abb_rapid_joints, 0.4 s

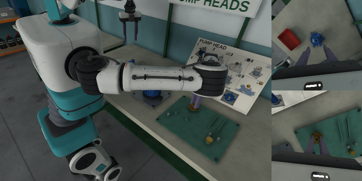R joints 94 47 -110 79 -84 74 -129, 533 -325 36, 0 0 -100, -35 -94 0, 21. L joints 115 37 -109 81 -70 89 -71, 530 232 216, 0 0 -100, 93 -36 0, 60. Torso joints 373. Base. Camera -101 -614 625, 49 61 -63, 78 -62 1
T_ROB_R: MoveAbsJ [93.8,47.0,-110.0,79.1,-84.1,73.6,-128.6], vmax, fine, tool0;
T_ROB_R: g_MoveTo 21.4;
T_ROB_L: MoveAbsJ [114.6,36.9,-109.3,80.7,-70.3,89.3,-71.1], vmax, fine, tool0;
T_ROB_L: g_MoveTo 59.8;
Set_torso [373.3];
Set_base [0.0,0.0,0.0];

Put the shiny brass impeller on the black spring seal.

T_ROB_R: MoveAbsJ [101.0,47.2,-107.2,87.1,-82.1,81.3,-114.9], vmax, fine, tool0;
T_ROB_R: g_MoveTo 0.2;
Set_base [-0.1,0.0,0.0];
